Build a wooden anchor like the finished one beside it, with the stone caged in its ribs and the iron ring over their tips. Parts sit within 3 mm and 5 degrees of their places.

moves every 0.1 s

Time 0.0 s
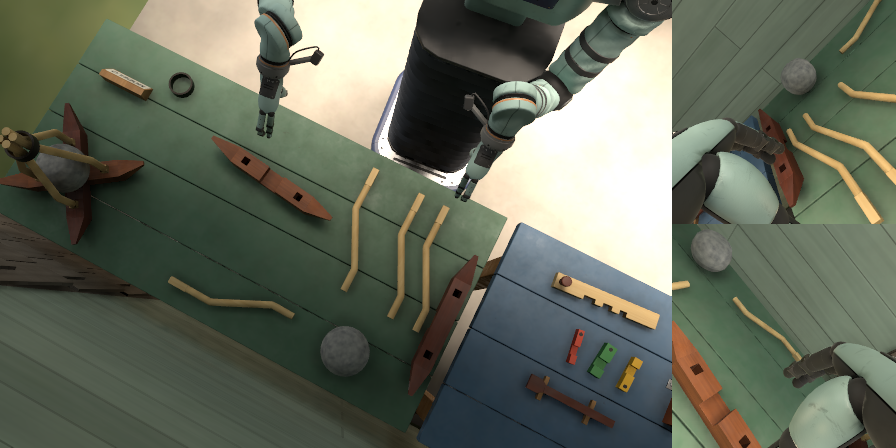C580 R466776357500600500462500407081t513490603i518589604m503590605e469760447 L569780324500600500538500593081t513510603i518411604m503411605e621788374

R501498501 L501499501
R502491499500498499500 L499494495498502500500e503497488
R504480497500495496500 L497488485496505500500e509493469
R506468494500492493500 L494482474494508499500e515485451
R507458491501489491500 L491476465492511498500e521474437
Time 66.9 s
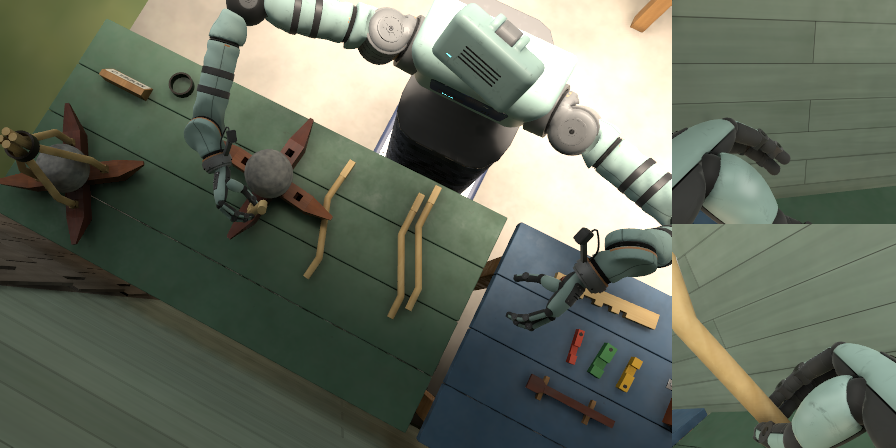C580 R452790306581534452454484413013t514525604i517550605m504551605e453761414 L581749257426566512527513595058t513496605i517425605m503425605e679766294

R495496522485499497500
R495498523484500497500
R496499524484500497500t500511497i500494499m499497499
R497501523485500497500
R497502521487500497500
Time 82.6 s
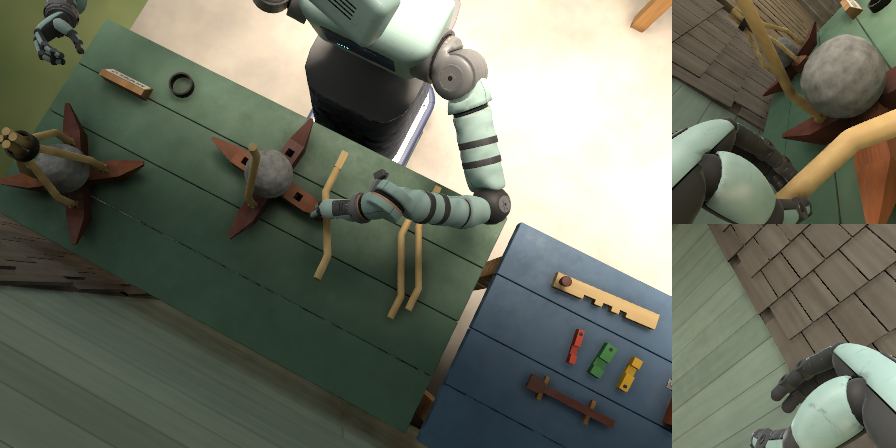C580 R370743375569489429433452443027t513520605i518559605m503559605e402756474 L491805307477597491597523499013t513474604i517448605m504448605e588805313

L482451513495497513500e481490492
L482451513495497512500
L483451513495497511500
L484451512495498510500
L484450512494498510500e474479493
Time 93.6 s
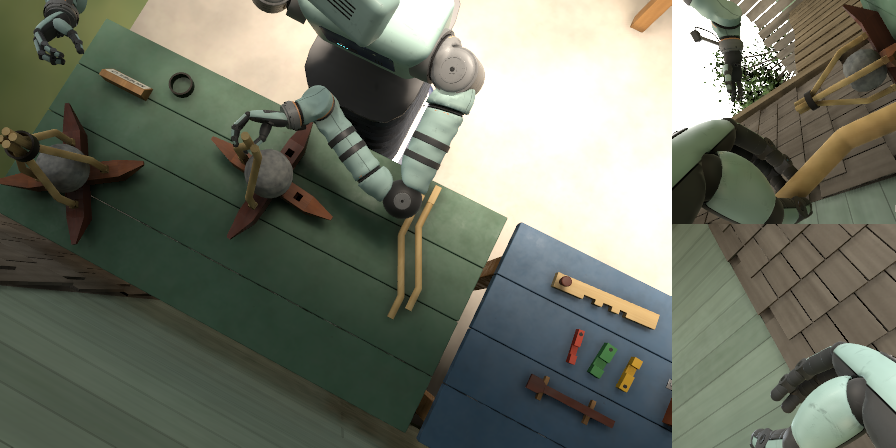C580 R370743375569489429433452443027t513520605i518559605m503559605e402756474 L446791344447507416579538453013t513474604i518448605m504448605e537806316

hold
L502504501
L503510501499501501500e504502499
L502513500e505503499
L502513500e504506501
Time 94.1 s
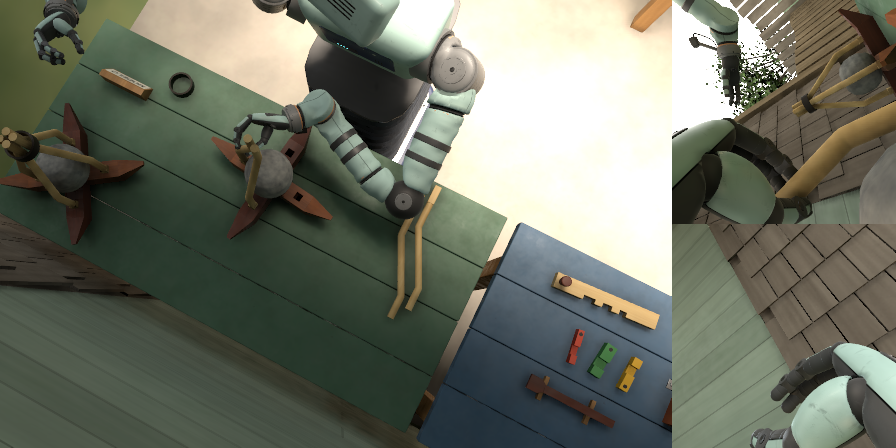C580 R370743375569489429434452443027t513520605i518559605m503559605e402756474 L446796344446506416579538452013t513474604i518448605m504448605e539807316

L502510501e502505502
L501506501t501493498i500505499m500502500
L501502501t500498500i500502500m500501500
Lt500501500i500499500m500499500
Lt500501500i500499500
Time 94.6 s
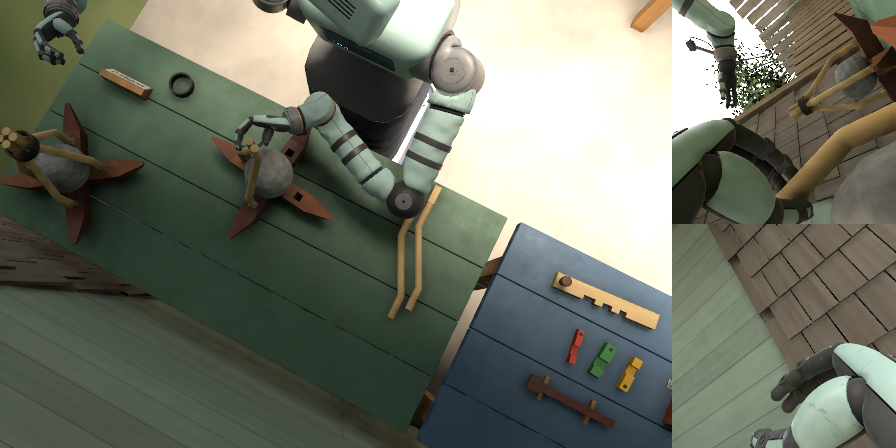C580 R370743375569489429433452443027t513520605i518559605m503559605e402756474 L446799344446506416579538452016t513475605i518447606m504448605e540809317

L501499500t500501500i500498500m500498500
Lt500502500i500497500m500497500
Lt500505500i500495500m500495500
Lt500504500
Lm500497500
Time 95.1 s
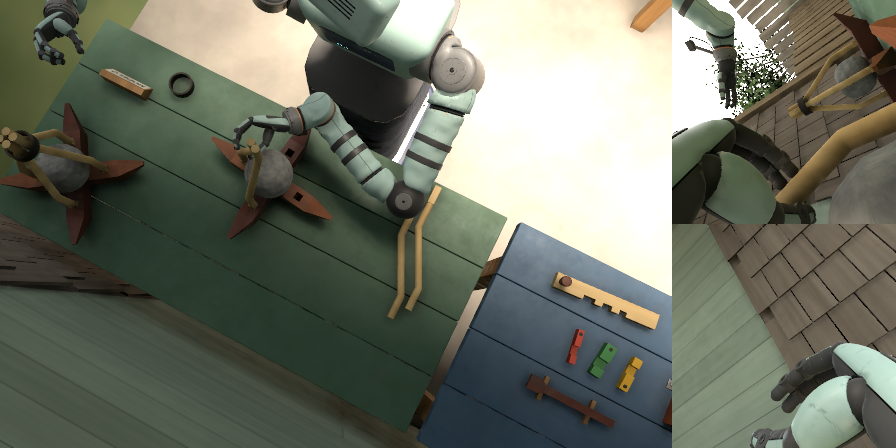C580 R370743375569489429433452443027t513520605i518559605m503559605e402756474 L446800344446506416579538452024t512479605i518442606m503443605e540809317

hold
Lm500499500
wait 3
L505496511t500502500i499498500m500498500
L508494521
L508493523
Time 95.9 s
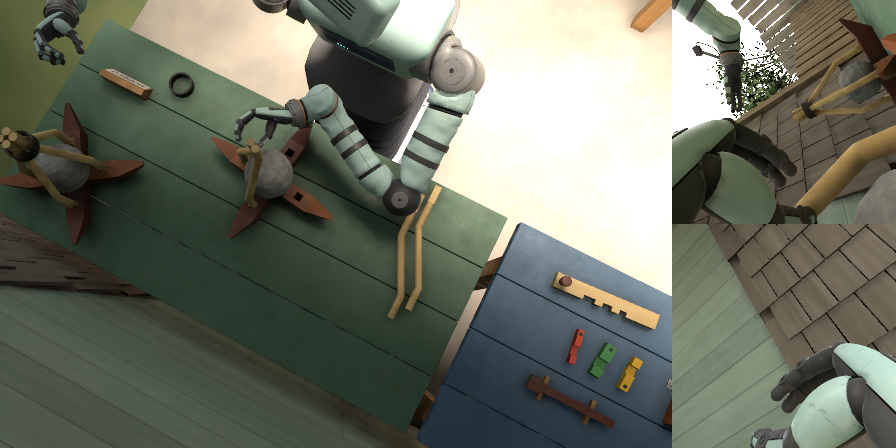C580 R370743375569489429434452443027t513520605i518559605m503559605e402756474 L447799348446506416579538452028t512481605i518440606m503440605e538811319

L507494521e488507509
L505496513e492502505
hold
hold
hold
L500499501501500501500
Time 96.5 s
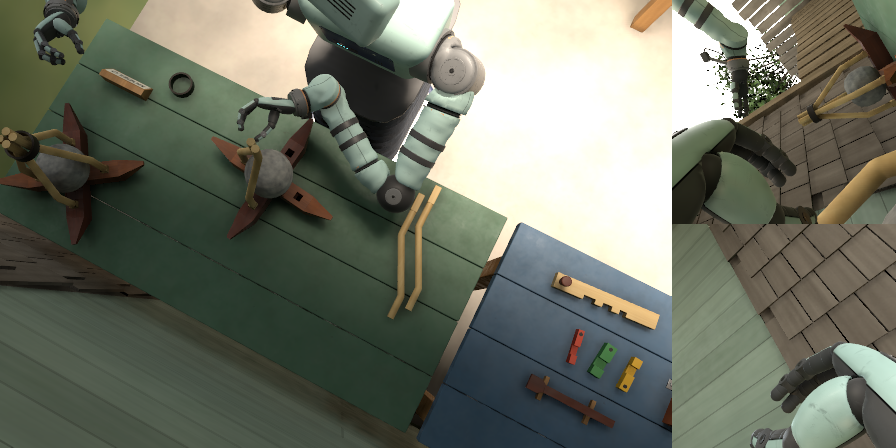C580 R370743375569489429434452443027t513520605i518559605m503559605e402756474 L449797354446506416579538452030t512482605i517439606m503439605e535813321

L497498505503503502500
L491497513507508505500
L485496522513514508500e494495501
L480496532518521510500e491491501
L477496542522528510500e489491502
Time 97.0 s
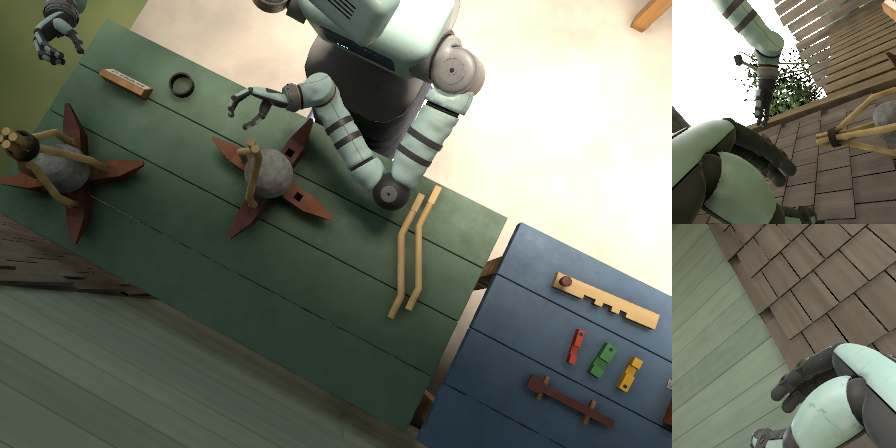C580 R370743375569489429433452443027t513520605i518559605m503559605e402756474 L441797364429514431563557447030t512482605i517439606m503439605e531812323

L477497551525533508500e487491503
L480499559527538504500e486489504
L486502566527543498500e485487505
L495509570526546490500e484487506
L505516568523546482500e483488507
